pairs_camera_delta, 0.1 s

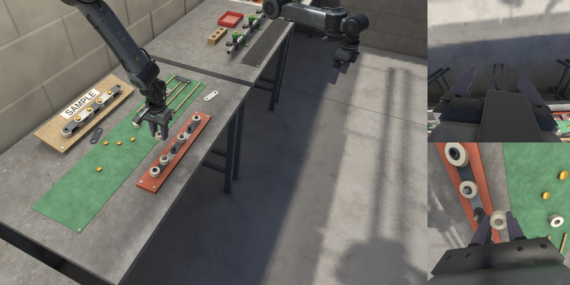R -202 -30 1151, -2 71 71, -90 -31 29, 35. L 509 -275 1254, -2 71 71, -65 53 -54, 94. Base. Camera 1726, 2 -71 -71

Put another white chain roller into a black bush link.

R: position x=+36 y=+10 z=-17 rotation rx=+0.0 ry=+0.0 rz=-0.1 grip=-34 | L: position x=+0 y=+0 z=+0 | base forward=+0 left=+0 turn_left=+0.0
